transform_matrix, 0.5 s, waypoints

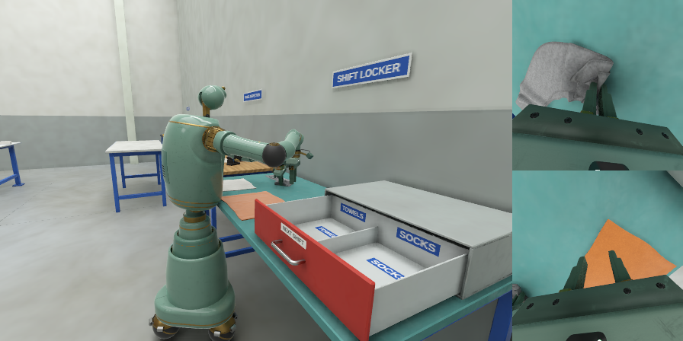R 430 -334 962, 0 0 -100, -73 -69 0, 40. L 593 44 839, 27 21 -94, -73 -59 -34, 6. Base. Camera -241 -1340 1265, 41 89 -21, 91 -42 1
right matrix: 0.686 -0.728 0.003 0.430 -0.728 -0.686 -0.003 -0.334 0.004 0.000 -1.000 0.962; gripper: 0.040
left matrix: 0.624 -0.735 0.266 0.593 -0.781 -0.586 0.215 0.044 -0.002 -0.342 -0.940 0.839; gripper: 0.006
base: 0.000 0.000 0.000

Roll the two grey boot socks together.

right matrix: 0.686 -0.728 0.003 0.430 -0.728 -0.686 -0.003 -0.334 0.005 0.000 -1.000 0.962
left matrix: 0.625 -0.733 0.268 0.597 -0.781 -0.587 0.214 0.047 0.001 -0.343 -0.939 0.838; gripper: 0.001
